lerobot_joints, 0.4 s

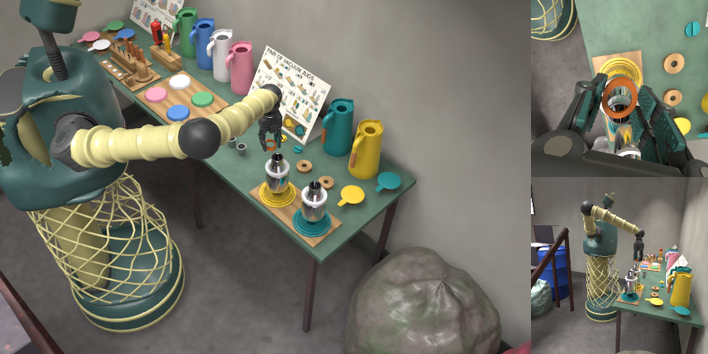R joints 120 33 52 104 -68 -66 -39, 739 -121 277, 0 1 -100, 99 12 0, 43. Torso joints 698. Base. Camera 471 -1505 1665, 12 65 -75, 98 -19 -1
{"j1.pos": 120.0, "j2.pos": 32.8, "j3.pos": 52.1, "j4.pos": 103.7, "j5.pos": -68.5, "j6.pos": -65.5, "j7.pos": -39.0, "grip.pos": 39, "t1.pos": 697.5, "forward.pos": 0.0, "left.pos": 0.0, "turn_left.pos": 0.0}

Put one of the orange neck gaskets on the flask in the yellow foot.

{"j1.pos": 119.4, "j2.pos": 35.3, "j3.pos": 51.0, "j4.pos": 101.4, "j5.pos": -69.2, "j6.pos": -66.1, "j7.pos": -43.1, "grip.pos": 38, "t1.pos": 699.0, "forward.pos": 0.0, "left.pos": 0.0, "turn_left.pos": 0.0}
